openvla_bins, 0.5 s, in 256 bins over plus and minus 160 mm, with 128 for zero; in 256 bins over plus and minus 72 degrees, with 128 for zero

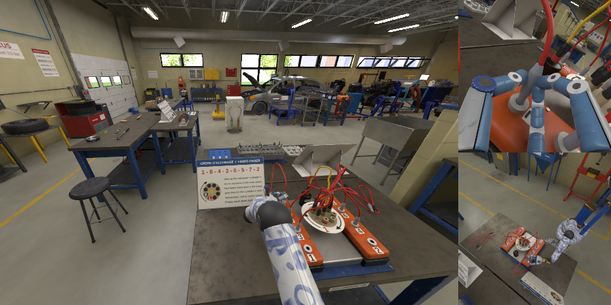R 307 246 860, 82 -20 53, 56 43 -71, 9, tips 0 -18 146, 6 8 142, -4 8 142. Base. Camera 752, 0 -89 -46

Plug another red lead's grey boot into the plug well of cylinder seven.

126 132 128 127 127 130 14 128 128 128 128 128 128 128 128 128 128 128 128
